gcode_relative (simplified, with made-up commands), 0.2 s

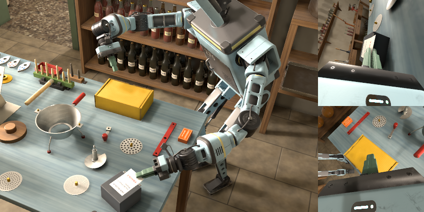R 643 -100 212, -4 67 -74, 100 6 -1, 0. L 784 454 80, 94 -24 -26, -29 -10 -95, 4. Base. Camera 1239 1341 1265, -39 -66 -64, -88 48 5

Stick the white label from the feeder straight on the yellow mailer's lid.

T2 G91 G1 X0.3 Y0.5 Z5.1 A0.0 B0.0 C-0.2 S0.0
